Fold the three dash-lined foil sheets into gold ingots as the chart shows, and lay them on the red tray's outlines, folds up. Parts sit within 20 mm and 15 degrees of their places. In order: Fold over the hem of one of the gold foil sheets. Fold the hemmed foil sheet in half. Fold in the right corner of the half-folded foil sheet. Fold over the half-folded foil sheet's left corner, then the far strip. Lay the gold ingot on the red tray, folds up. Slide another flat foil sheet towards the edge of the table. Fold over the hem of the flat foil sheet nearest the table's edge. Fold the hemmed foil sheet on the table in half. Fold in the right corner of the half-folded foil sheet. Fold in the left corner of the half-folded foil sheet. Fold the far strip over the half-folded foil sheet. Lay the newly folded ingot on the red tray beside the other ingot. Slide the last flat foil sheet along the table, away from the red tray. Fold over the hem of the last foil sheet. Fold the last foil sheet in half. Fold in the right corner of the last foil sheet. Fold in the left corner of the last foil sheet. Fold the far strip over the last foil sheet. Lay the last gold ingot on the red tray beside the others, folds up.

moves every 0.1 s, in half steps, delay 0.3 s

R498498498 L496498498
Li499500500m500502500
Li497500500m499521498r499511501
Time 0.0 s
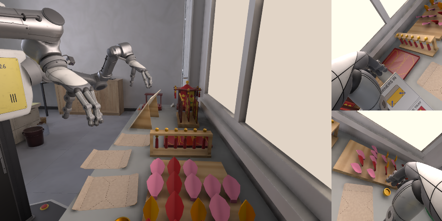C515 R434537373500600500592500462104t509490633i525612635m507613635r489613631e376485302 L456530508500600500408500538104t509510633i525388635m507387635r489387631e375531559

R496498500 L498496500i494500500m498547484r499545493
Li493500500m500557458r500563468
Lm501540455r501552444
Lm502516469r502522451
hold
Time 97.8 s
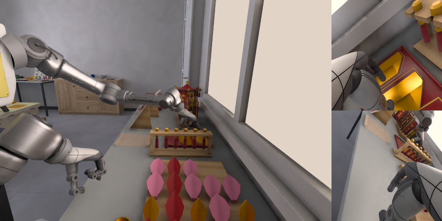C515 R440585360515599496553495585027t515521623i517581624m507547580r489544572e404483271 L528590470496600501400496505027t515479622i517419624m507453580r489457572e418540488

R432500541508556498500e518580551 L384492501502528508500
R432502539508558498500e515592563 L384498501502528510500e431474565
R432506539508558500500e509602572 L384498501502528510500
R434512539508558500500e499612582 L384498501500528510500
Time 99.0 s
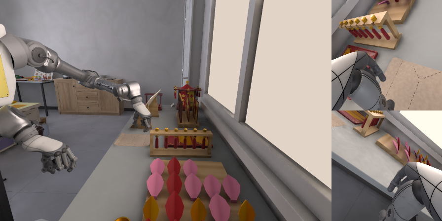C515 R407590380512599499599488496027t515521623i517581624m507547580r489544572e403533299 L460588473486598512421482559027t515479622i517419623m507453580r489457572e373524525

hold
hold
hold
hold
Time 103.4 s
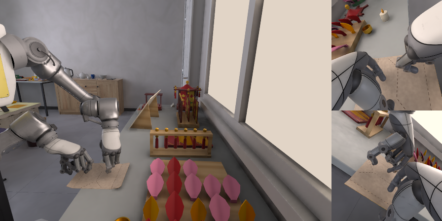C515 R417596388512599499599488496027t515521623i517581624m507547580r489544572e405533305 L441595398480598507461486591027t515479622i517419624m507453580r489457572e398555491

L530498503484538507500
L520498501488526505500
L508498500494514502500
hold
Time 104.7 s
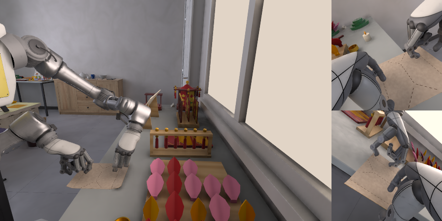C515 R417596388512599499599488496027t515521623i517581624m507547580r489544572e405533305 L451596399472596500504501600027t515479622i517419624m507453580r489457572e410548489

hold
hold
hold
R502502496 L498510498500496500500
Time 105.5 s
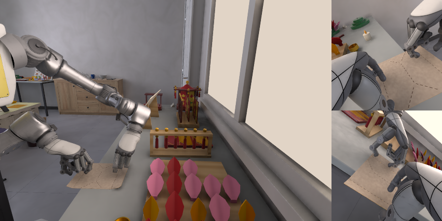C515 R418597387512599499599488496027t515521623i517581624m507547580r489544572e405533304 L451598399472596499502501600027t515479622i517419624m507453580r489457572e413543491

R518498499500498498500 Lt500497500i501505499m500500499r500500498
R514486499500500496500 Lt500493500i501509498m500500496r500500497
R506476498500500492500e510484502 Lt500491499i501509498r500500497
R506472498500500490500 L496502498500500500500t500501501i499495501m500500502r500500502
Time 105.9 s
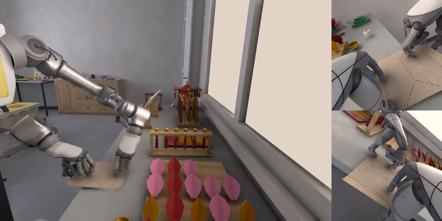C515 R421598386512599500599488499027t515521623i517581624m507547580r489544572e405532302 L451599399473596499501501600026t515479621i517421623m507453580r489457571e412544491

R510470500498500490500 Lt499505502
R514470499498500490500 Lt499507502m500500503r500500502
R518476499500500492500 Lt499507502i499495501
R522494499500500500500 Lt499506502
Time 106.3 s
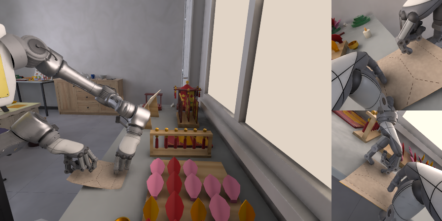C515 R423593386518598500598482498027t515521623i517581624m507547580r489544572e406530302 L451600399473596499501501600019t516474621i517425622m507453579r489457570e412544491

R524512499500500508500 Lt499506502
R518524499501500512500e500494492 Li500498501
R510532498501500514500e498500494 Lt499505502
R506534498e496506498
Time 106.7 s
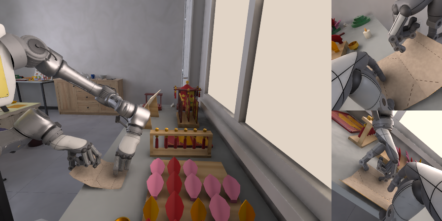C515 R428591386519598499598481499027t515521623i517581624m507547580r489544572e407527302 L451599399473596499501501600026t515478622i517419623m507453580r489457571e412544491

R504530498
hold
R496502498 Li499500501
R484488499500500504500
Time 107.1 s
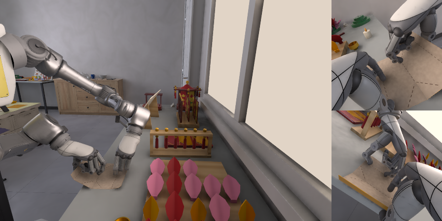C515 R430598386512599499599488499027t515521623i517581624m507547580r489544572e407528302 L451599399473596499501501600027t515479622i517418624m507453580r489457571e412544491

R474484499500500508500 Li500501500
R470490501500500508500
R472502501
R482504499500500502500
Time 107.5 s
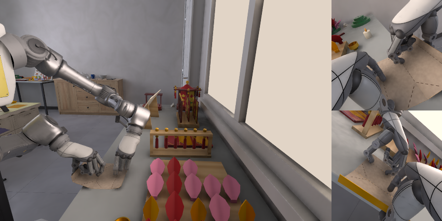C515 R428598386510599499599490499027t515521623i517581624m507547580r489544572e406529302 L451599398473596499501501600027t515479622i516419624m507453580r489457571e412544491

hold
hold
hold
Li500501500
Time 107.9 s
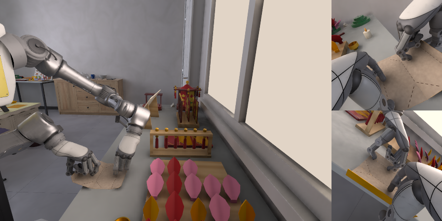C515 R423598386507600499600493499027t515521623i517581624m507547580r489544572e406530301 L451599399473596499501501600026t515479622i517419624m507453580r489457571e412544491

R498494500 L502500502
R498484500500500498500e506490500 L510490502
R500484500500500496500e506490500 L520490501
R502492498500500494500e504494500 L524500497t500500499
R500502498500500494500 L518508497t501497499
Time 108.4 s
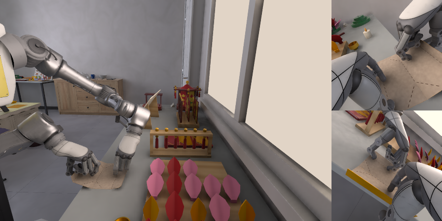C515 R423597386507600499600493499027t515521623i517581624m507547580r489544572e406529301 L451599399473596500501501600027t515480623i517420624m507453580r489457571e413543491

R498510498500500494500 L506508498t501496499
R502512500 L500506500
R514506501 Lt500498500
R518496499500500498500 Li500499500
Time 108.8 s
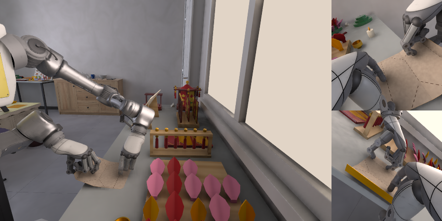C515 R424596386511599499599489499027t515521623i517581624m507547580r489544572e407529302 L456599399472596499501501600028t514481622i517420624m507453580r489457571e415543489

R510486498500500494500
R506478498500500492500 Lt500499501
R508472498500500490500
R512472499500500490500e508484502
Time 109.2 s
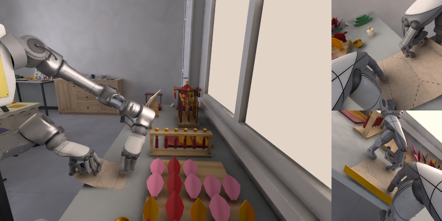C515 R427597386513599499599487498027t515521623i517581624m507547580r489544572e406529302 L456599399472596499501501600026t515479621i517420623m507453580r489457571e415544488

R518474499500500490500e510480502
R522484499500500496500
R524502497500500504500
R520518497499500512500
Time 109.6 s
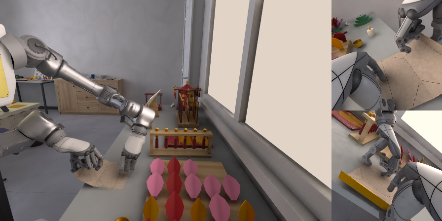C515 R429591386520598500598480499027t515521623i517581624m507547580r489544572e408526302 L456599399473596499501501600026t515479622i517420623m507453580r489457571e415543488

R512530499501500514500 Li499499500
R506534500502500510500e498506500 Lt500500502
R504532498
R502522500
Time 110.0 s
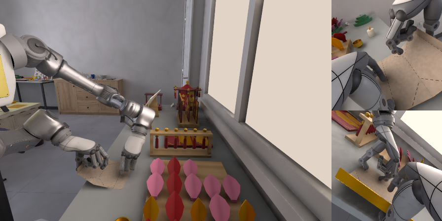C515 R434592386517599499599483499027t515521623i517581624m507547580r489544572e408525301 L456599399473596499501501600026t515479622i517420623m507453580r489457571e415543488

hold
R492494500500500502500 Li500501500
R480486499500500506500
R472486499500500508500 Lt500501501
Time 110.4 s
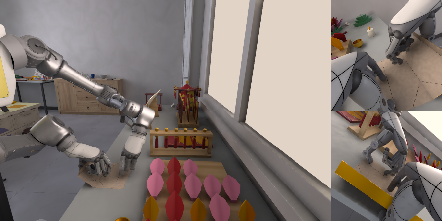C515 R435599386513599500599487498027t515521622i517581624m507547580r489544572e407527302 L456599399473596500501501600026t515478622i517419623m507453580r489457571e415544488

R470496499500500506500
R476504499500500504500
hold
hold
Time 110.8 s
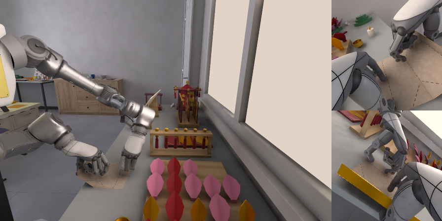C515 R431597386509600499600491498027t515521622i517581624m507547580r489544572e407527301 L456599399473596500501501600025t515478622i517420623m507453580r489457571e415544488

hold
R498488500500502498500e504492502 L508494498500502500500
R500480500500504496500e506490504 L522486499500506500500
R504486504500504494500e504496510 L530492499498506500500
